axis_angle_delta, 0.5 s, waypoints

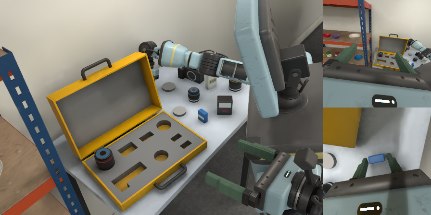R 616 -420 48, 7 41 -91, 99 -16 0, 55. L 178 299 488, 91 -40 -9, -41 -90 -17, 110. Base. Camera 167 695 961, 24 -72 -65, -97 -25 -8

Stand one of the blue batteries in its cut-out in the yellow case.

right position: 0.0 0.4 -0.1; rotation: -0.29 -0.46 -0.84 0.1; gripper: 1.5
left position: 0.0 0.0 0.0; rotation: 0.08 1.00 0.04 0.4
base: 0.0 0.0 0.0
